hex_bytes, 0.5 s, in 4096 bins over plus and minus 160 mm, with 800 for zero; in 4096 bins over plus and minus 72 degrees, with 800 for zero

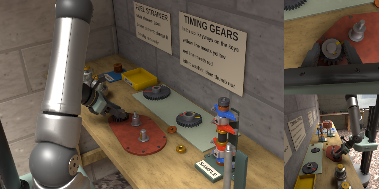R -138 664 1109, 69 67 28, 37 0 -93, 49. Camera 701, -4 47 88, 100 8 0

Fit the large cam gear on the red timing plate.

A526E18778B18017626ED
